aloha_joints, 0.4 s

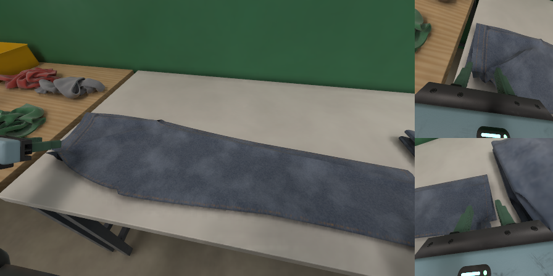R joints 121 118 -96 141 -128 38 42, 407 -466 896, 80 -1 -60, -1 -100 0, 50. L joints 120 109 -94 130 -119 39 33, 452 497 892, 77 0 -64, -1 -100 -1, 50. Torso joints 320. Base. Head 10 45. Camera 221 14 1223, 70 12 -71, 17 -98 0
[2.098, 1.908, -1.634, 2.266, -2.069, 0.687, 0.574, 0.45, 2.110, 2.055, -1.679, 2.468, -2.237, 0.671, 0.727, 0.45, 0.320, 0.000, 0.000, 0.000, 0.174, 0.787]

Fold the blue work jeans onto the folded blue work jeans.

[2.106, 1.749, -1.400, 2.152, -1.755, 1.111, 0.441, 0.45, 2.051, 1.868, -1.352, 2.334, -1.795, 1.071, 0.556, 0.45, 0.320, 0.000, 0.000, 0.000, 0.173, 0.788]
